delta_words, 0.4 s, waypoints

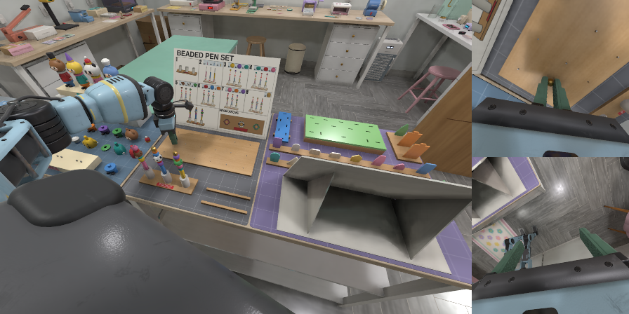R 542 164 -73, 0 100 0, 87 0 -50, 110. L -244 502 543, 0 100 -1, 19 -1 -98, 12. Base. Head 30 48. Camera 517, 0 74 67, 100 0 0

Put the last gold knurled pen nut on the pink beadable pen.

L up 8 tipaway 0 close 3 B500500500 E499500
